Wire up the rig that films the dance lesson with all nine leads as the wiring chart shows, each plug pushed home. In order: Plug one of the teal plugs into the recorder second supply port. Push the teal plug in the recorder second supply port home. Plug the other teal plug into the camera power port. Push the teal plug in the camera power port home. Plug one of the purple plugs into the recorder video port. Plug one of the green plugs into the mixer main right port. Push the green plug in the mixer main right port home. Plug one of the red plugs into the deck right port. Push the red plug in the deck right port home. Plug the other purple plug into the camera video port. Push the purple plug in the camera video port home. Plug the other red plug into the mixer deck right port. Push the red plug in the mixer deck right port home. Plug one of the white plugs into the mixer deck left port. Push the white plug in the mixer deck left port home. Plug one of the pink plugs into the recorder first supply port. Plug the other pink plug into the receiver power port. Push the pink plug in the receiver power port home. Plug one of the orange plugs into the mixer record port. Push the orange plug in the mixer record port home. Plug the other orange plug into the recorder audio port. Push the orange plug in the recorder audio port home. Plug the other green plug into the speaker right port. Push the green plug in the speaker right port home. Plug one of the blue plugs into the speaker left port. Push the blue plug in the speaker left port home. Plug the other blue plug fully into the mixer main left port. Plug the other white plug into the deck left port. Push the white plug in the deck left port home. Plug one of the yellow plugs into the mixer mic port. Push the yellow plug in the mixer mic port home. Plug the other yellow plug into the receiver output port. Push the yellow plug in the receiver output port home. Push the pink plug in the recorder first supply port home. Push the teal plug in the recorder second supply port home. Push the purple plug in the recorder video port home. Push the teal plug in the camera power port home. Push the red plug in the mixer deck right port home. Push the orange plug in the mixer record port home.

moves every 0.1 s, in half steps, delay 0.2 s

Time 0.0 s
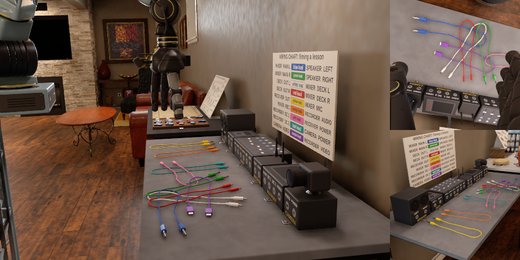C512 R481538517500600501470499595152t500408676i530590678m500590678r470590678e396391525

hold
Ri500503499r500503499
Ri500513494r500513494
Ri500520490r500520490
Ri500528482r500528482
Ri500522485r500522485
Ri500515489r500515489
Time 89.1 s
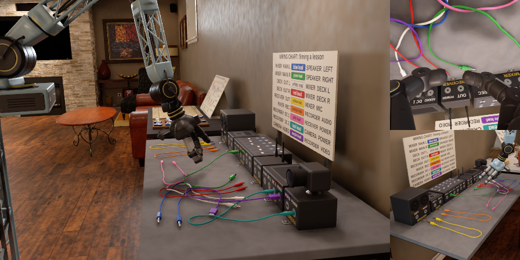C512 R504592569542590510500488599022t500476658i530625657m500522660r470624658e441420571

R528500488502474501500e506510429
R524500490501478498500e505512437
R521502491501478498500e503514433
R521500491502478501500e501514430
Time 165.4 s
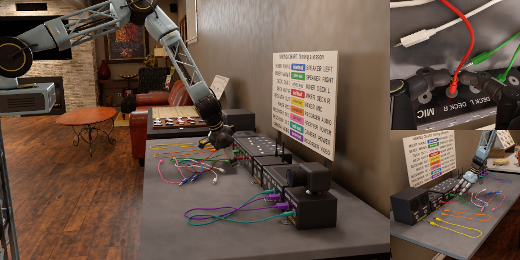C512 R536609618537587532481474595011t500482658i530624657m500516660r470621660e450452612

hold
R501498498
Rr500503498
hold
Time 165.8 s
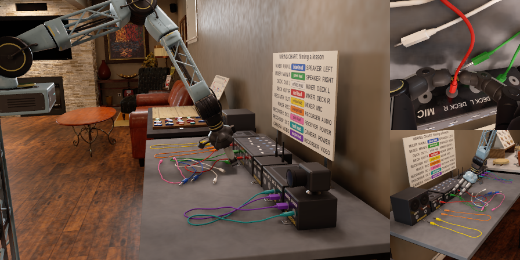C512 R536609617537587532481474595011t500482658i530624657m500516660r470622659e450452612

Rr500502498
hold
R500500500t500503500m500496500
R502500501t500505500m500494500
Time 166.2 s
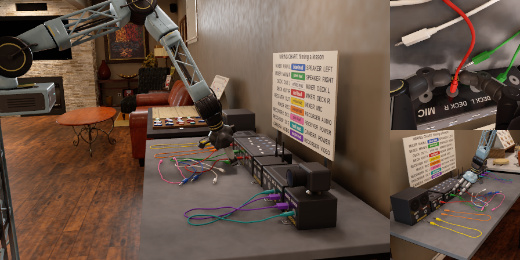C512 R536609617537587532481474595010t500482658i530624657m500516660r470625657e450452612

hold
R502500501t500504500m500494500
Rt500504500m500494500
Rt500500499m500498499
R504500501t500507496i500497503m500488493r500497503
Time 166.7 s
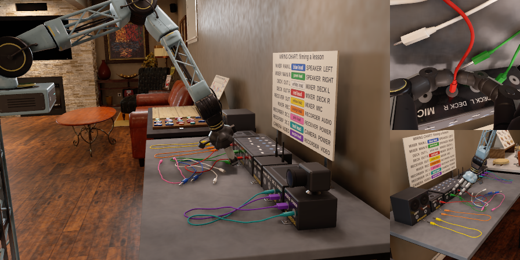C512 R536609617537587532481474595001t500486658i530624657m500511661r470625657e450452612

R510500500t500514491i500493506m500478485r500493506
R514500500t500520487m500470477r500493506
R519498501i500492506m500471479r500492506
R522498503t500517489i500492506r500492506
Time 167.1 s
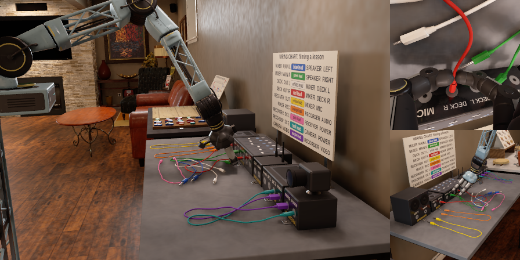C512 R537609617537588532481474595000t500488657i530620661m500509660r470621661e450453612

R522498503i500492506r500492506
R522498503i500492505r500492505
R520500502i500492505r500492505
R520498502i500492505r500492505
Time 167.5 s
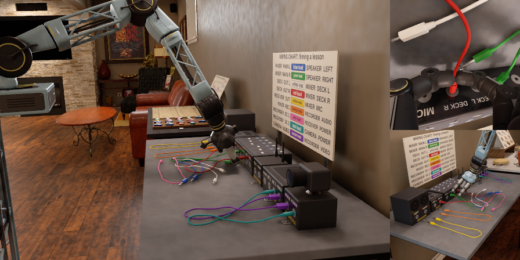C512 R538610618537587532481474595000t500489656i530611668m500509659r470612667e450454612

R520494502i500492505r500492505
R520492502
R520494502
R522496501
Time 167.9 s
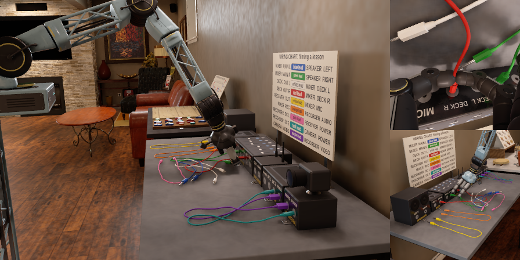C512 R538610618537587532481474595000t500489656i530602673m500509659r470602673e450453612

hold
hold
hold
R512496501t500515491i500500499m500473482r500500499
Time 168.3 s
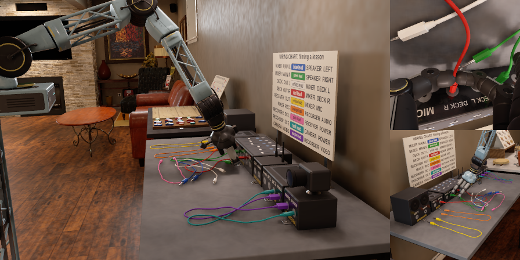C512 R538610618537587532481474595000t500489656i530600674m500509659r470600675e450453612

R503496500t500507495i500508495m500484490r500508495
R501496498t500495500i500519487m500502498r500519487
R501494498t500488501i500520486m500512501r500522485
R500488497t500487502i500515488m500514502
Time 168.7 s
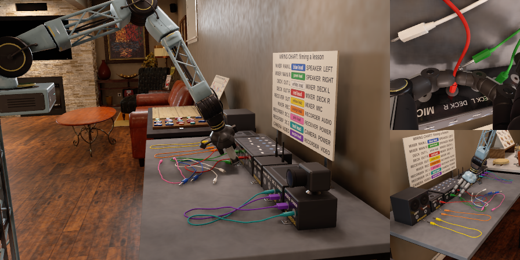C512 R538609618537587532481474595000t500487656i530608670m500509659r470607670e450453612

R496482499t500489502i500509492m500513502r500510492
R491476499t500495501i500505496m500505501
R485470497t500499500
R461460482499504502500
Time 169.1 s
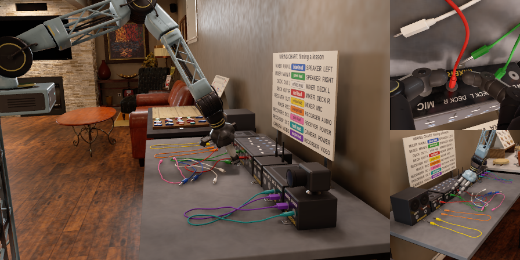C512 R537606617537587532481474595024t500475658i530623657m500523660r470624658e449450612

R433454467499512502500m500499500
R410454454500518500500e457430509
R402462448498522499500e452436520
R417472451497536500500e453452533
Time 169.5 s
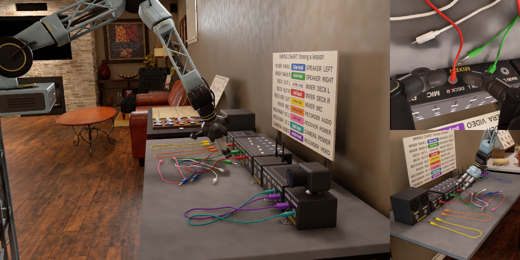C512 R524597611539587529488474596023t500476658i530625657m500522660r470625657e442437612

R442482457496552502500
R469490468496560502500
R486496475494564501500
R493498478493566503500
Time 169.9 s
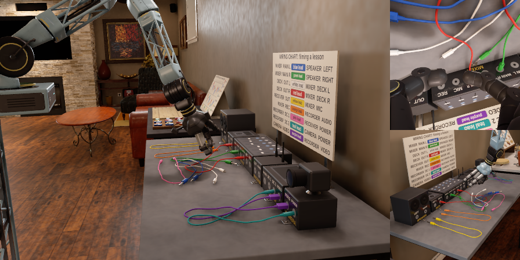C512 R512592602546588513520475595023t500476658i530625657m500522660r470625657e433429620

R497498480493566503500
R501498481494566501500
R503500482496566502500
R503500482495564504500
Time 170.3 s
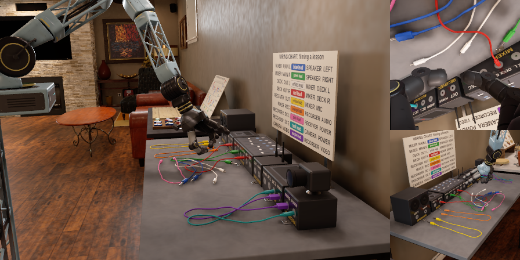C512 R511592597545589488562479576023t500476658i530625657m500522660r470625657e428430627

R505500482495564504500
R504502483498566503500
R505504482498566503500
R508504479498564503500
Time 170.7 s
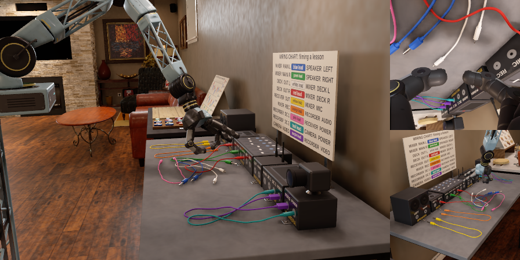C512 R511592592532589468590482539023t500476658i530625657m500522660r470625657e429433629

R508506479498564503500e530534489
R510510475499564504500e538538480
R513516470499562504500
R522530462501556506500
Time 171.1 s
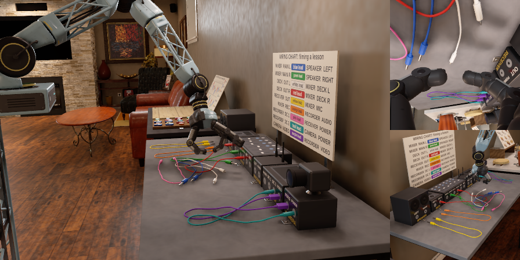C512 R512593587511590457599485493023t500476658i530625657m500522660r470625657e435440628

R528544456500546503500
R531546456500532503500
R526538467502520501500
R515522482
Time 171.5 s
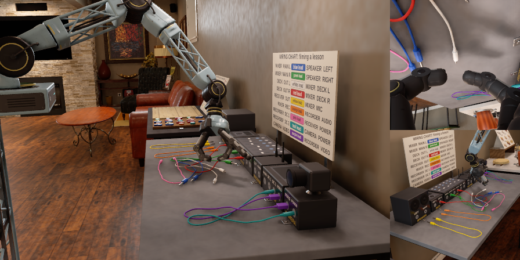C512 R517601579493590456591488460023t500476658i530625657m500522660r470625657e445453621

hold
hold
hold
R496514499500488500500
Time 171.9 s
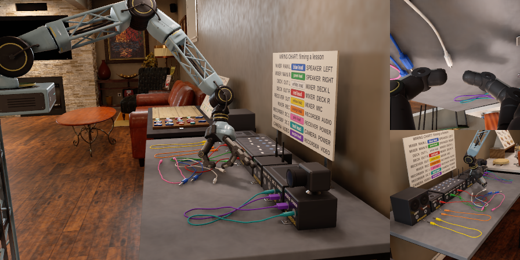C512 R519604577491590457589488457023t500476658i530625657m500522660r470625657e448456619

R490530500500476500500
R486538500500470500500
R487536501500472500500
R492530501500482500500
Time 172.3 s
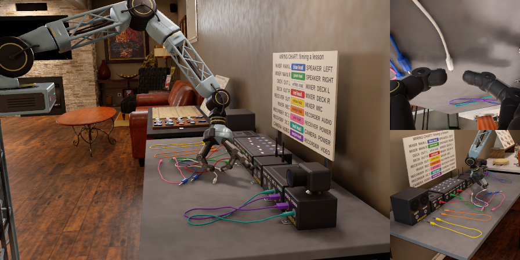C512 R517609577497590457595488470023t500476658i530624657m500522660r470625657e448457620

R497524500
R500518500
R500516500
R500510500
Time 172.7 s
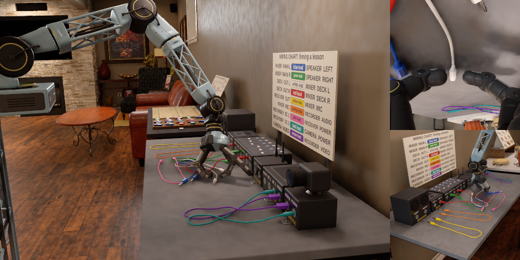C512 R516615577501590456597488477023t500476658i530624657m500522660r470625657e448460622

hold
Rt500500501
hold
Rm500498500
Rt500504501m500495500
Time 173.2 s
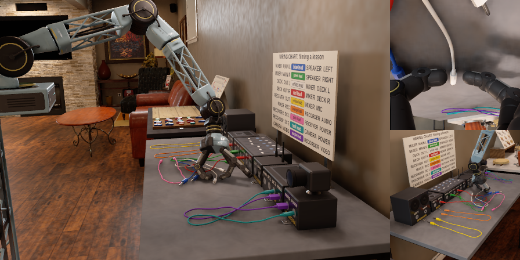C512 R516616577501590457597488477022t500476657i530624657m500522660r470625657e448461621

R500502497m500495500
Rm500495500
Rt500503501m500495500
Rt500503501m500495500
Rt500503500m500495500
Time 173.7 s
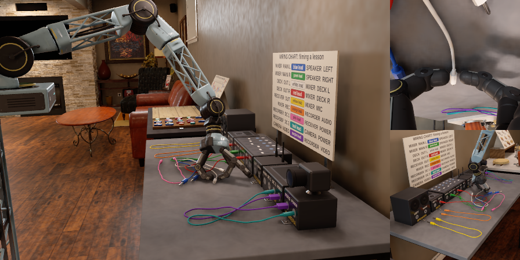C512 R516616576501590457597488477012t500480658i530624657m500516660r470625657e448461621

Rt500504500m500495500
Rt500504500m500495500
Rt500499500m500499499
Rt500501498i500498502m500495496r500497502
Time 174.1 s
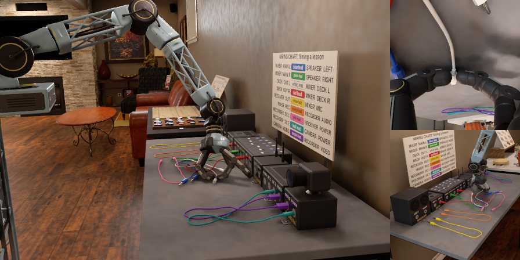C512 R516616576501590457597488477004t500483658i530624657m500511661r470625657e448461621

R500498500t500503498i500496504m500493496r500496504
R500490500i500495504r500495504
R500482500r500495504
R500476500t500505498i500498502m500493497r500497502
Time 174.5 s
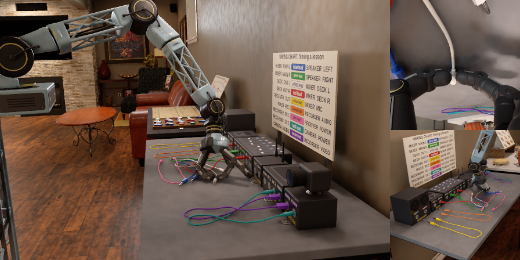C512 R516615576501590457597488477004t500483658i530621660m500511660r470622659e448460621

R500476500i500494505r500500499
R500478500t500506497i500492506m500492496r500502498
R498486499i500495504m500491495r500502499
Rt500507496i500497502m500490494r500502499
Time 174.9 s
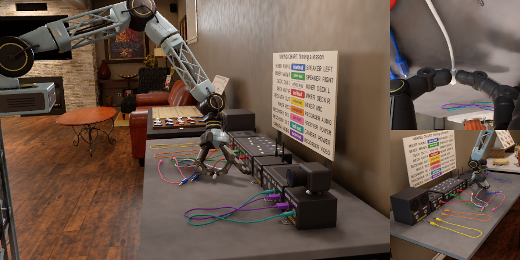C512 R516610576501590457597488477004t500483658i530615665m500511661r470613667e447456621

Ri500496503m500489494r500502499
hold
R500496500t500508496i500495503m500487493r500498501
R500480500
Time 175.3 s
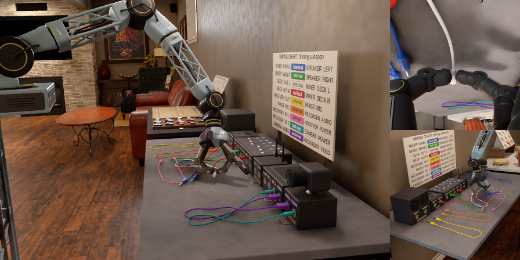C512 R516610576501590457597488477004t500483658i530611668m500511661r470613667e447456621

R500458500t500509495i500497502m500486492r500496503
R500436500500498500500t500510494i500495503m500485491r500493504
R500420500500492500500
R501408506500480500500t500511494m500484490r500497502
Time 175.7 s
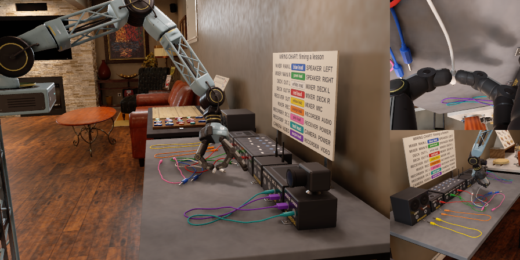C512 R516602576501590457597488478004t500483658i530606671m500510661r470610669e444449621

R498404510499466502500t500510494i500497502m500485491r500495503
R497410515498458503500t500511494i500497502m500484490r500494503
R497420515498454503500t500512493m500482489r500497502
R498426513500454503500i500500499m500481488r500499500
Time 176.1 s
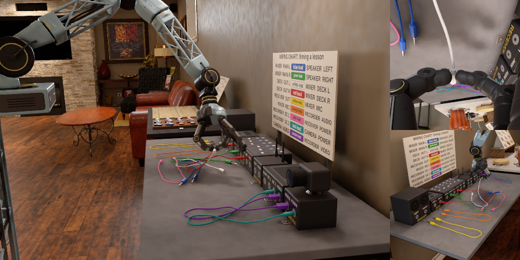C512 R516582579510590458599488500004t500483658i530602674m500510661r470602673e435432619

R497430515500454503500t500513492i500502498m500480487r500499500
R496440517499454502500t500514492m500479487r500501499
R497454522499454502500t500514491i500500499m500479486r500500499
R498468523499454502500t500515491m500478486r500501499
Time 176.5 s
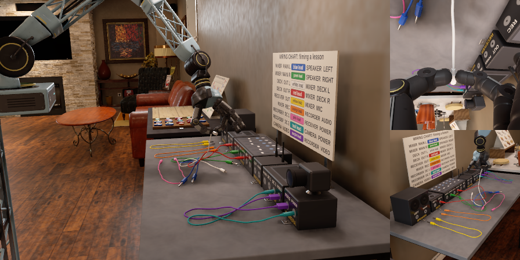C512 R516568582523590463594490534004t500483659i530602673m500510661r470601674e426417614

R498476520499454502500i500499500m500477485
R496486524500454503500t500515490i500501500m500477484
R496490527500454503500
R496494527499452502500t500516489m500475482
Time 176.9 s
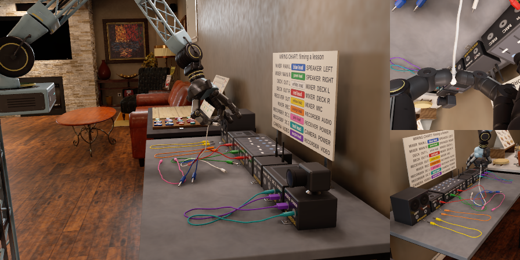C512 R515563587533590472577491564003t500484659i530601673m500510661r470601673e421409609

R494496525499452502500i500498501r500499500
R495498528500454500500
R498500528500454500500t500517488i500498501m500473481r500498501
R495506531499454502500
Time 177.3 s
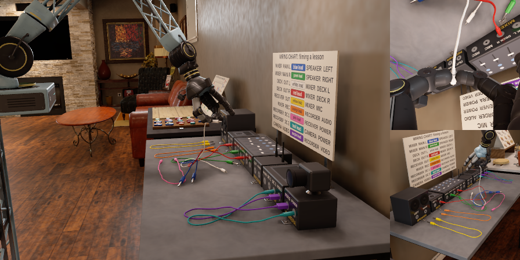C512 R515561593540590484550493586003t500484659i530601673m500510661r470600673e419405602

R495510531499452502500t500518488i500498501m500472480r500498501
R496516537500452500500
R497528542502454501500t500519487i500497501m500471478r500498501
R499556553502462501500
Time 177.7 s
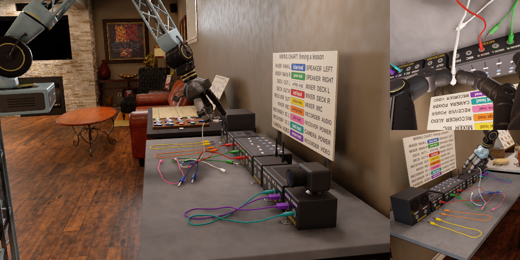C512 R514564600543590497518494598003t500484659i530599674m500510661r470598674e422404595

R501584562500470500500t500520486i500497501m500470477r500498502
R501602572500478500500
R503604573500482500500
R511600561500484500500i500499501r500498501
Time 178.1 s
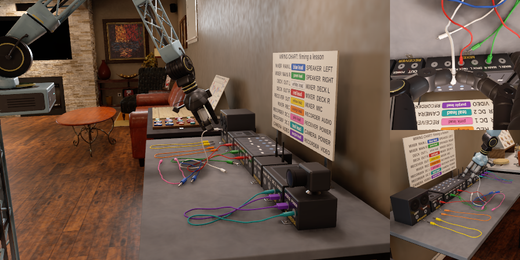C512 R514579614542591507494495600003t500484659i530596675m500510661r470597675e430415602

R521592554500488500500
R535580544
R544566531501498498500
R543550518
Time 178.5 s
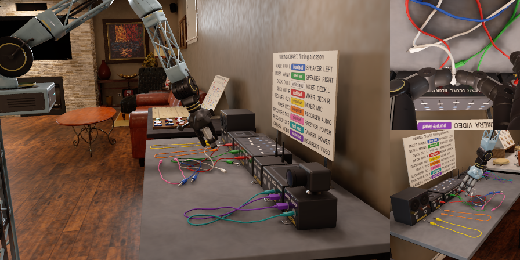C512 R518599625540591510486495599003t500484659i530595676m500510661r470595676e439432613

R536534511
R521518505
Rt500521486i500499500m500469476r500499500
Rt500518488i500498501m500473480r500498501
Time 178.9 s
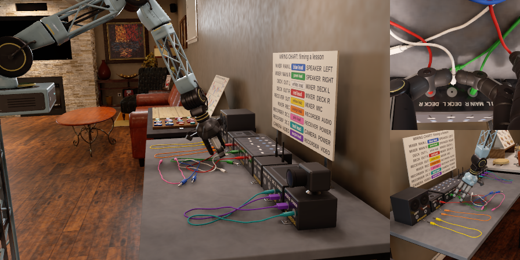C512 R525607629541591511485495599003t500484659i530595676m500510661r470595676e444441613

Rt500515491i500494502m500477485r500495502
Rt500513492i500506497m500480487r500507497
Ri500518490r500518490
Ri500518490
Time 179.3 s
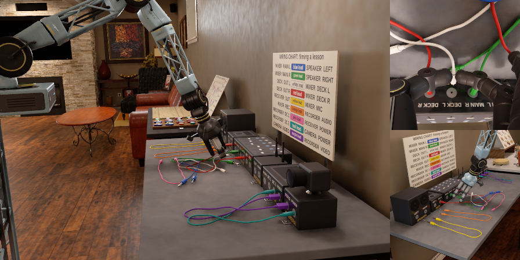C512 R525607629541591511485494599003t500484659i530593677m500510661r470593677e444442613

Ri500517489r500517489
Ri500515489r500516488
Rr500515488
Ri500508494r500511491
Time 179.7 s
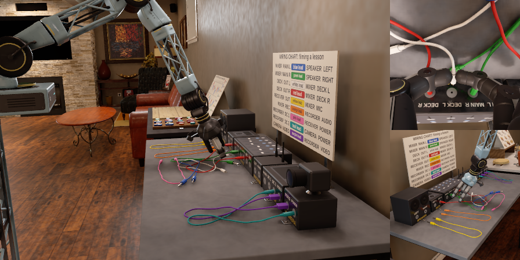C512 R525607628541591511485495599003t500484659i530615664m500510661r470615664e444442613

Ri500505496
hold
hold
R522500503499498502500
R544500507499498504500
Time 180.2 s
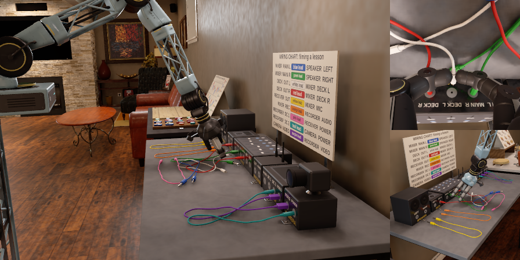C512 R525607628541591511485495599003t500484659i530624657m500510661r470627655e444442613

R550500501
R539498500
R524498504
R515500503
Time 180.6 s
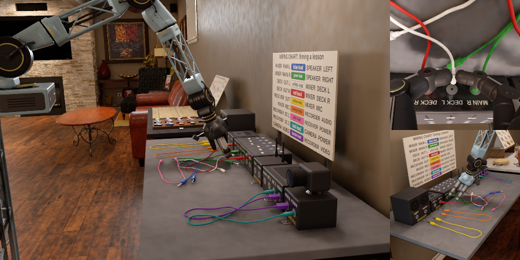C512 R533607629539591511485495599003t500484659i530624657m500510661r470626655e451445600

R510500500
R504498501
hold
hold
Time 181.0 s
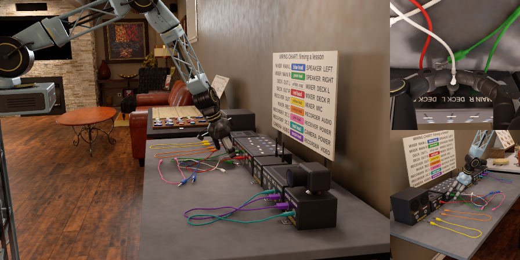C512 R536607630539591511485495599003t500484659i530624657m500510661r470626655e452446598

hold
hold
hold
hold
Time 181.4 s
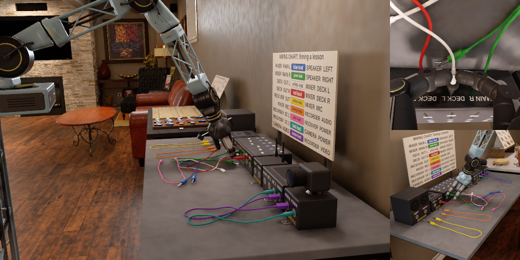C512 R536607630539591511485494599003t500484659i530624657m500510661r470626655e452446598

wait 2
R504500501500498500500
R509500501
R512498504
R512498504500498500500
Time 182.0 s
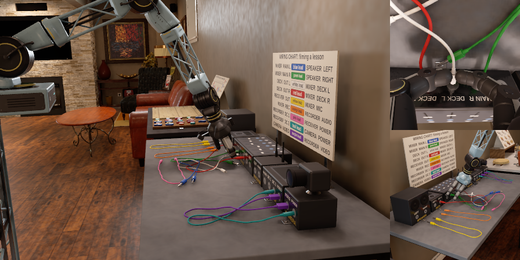C512 R536607630539591511484495599003t500484659i530624657m500510661r470626655e453446597

R508500503
hold
hold
R503500502t500507496i500501499m500489494
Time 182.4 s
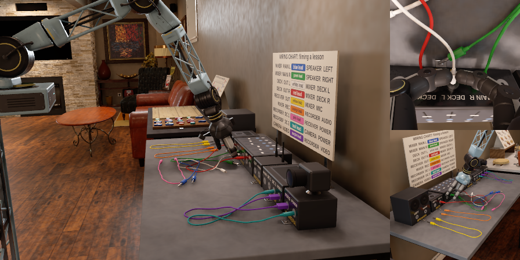C512 R538607630539592511483495598003t500484659i530624657m500510661r470626655e453447595

R500500503t500501500i500501500m500499500
Rt500499500i500499500m500501500
R499500502i500499501
R494500498t500498500i500501499m500502500
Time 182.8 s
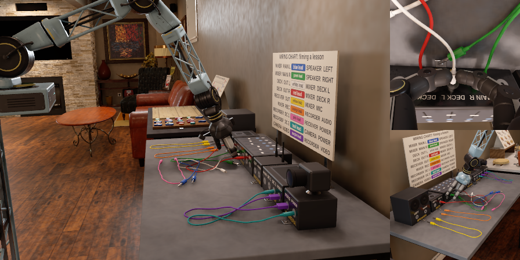C512 R537607630539591512483495598004t500483659i530626656m500511662r470626655e453447596

R488502496503498500500i500502498m500502500
R485504497506496499500t500496500i500504496m500504500
R484508499506496499500t500498499i500504496m500504499r500499501
R488512499506496499500t500499499
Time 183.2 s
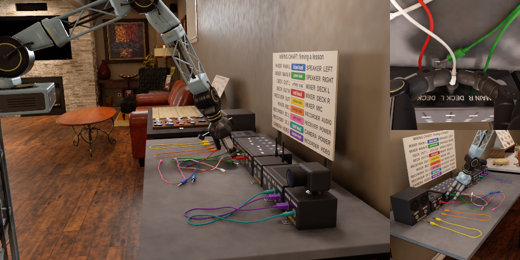C512 R536607630539591513482493598007t500482659i530623659m500512662r470626655e453446596

R493514503506498499500i500504496
R496510502t500502499i500504496
hold
hold
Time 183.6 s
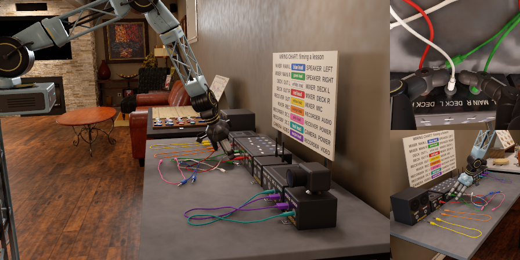C512 R534609630539590517480490597012t500481658i530623659m500516661r470626656e453446597

hold
R501502498t500502500i500502498m500497499r500499501
Rt500505500m500494499
R501502498
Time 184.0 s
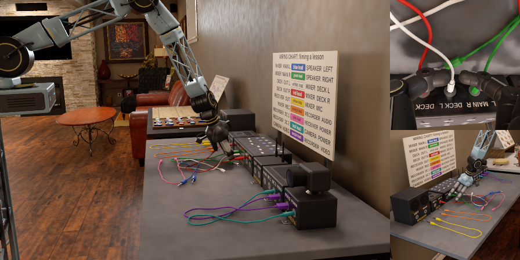C512 R534609630539590517480490598011t500482657i530623659m500516661r470626656e453447597

Rm500495500
R501500498t500504500m500495500
R501500498m500495500
R506500499t500504500m500494500
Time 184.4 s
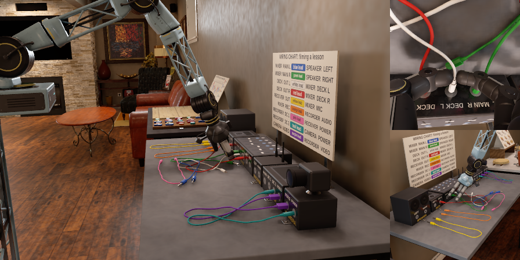C512 R534609630539590517480490598002t500486658i530622659m500511660r470625657e453447597

R512500501t500507496i500501499m500488493r500498502
R516500501t500514491i500498502m500478485r500495505
R522500501t500520486i500494505m500470476r500492506
R523500502t500519488i500492506m500471478r500492507
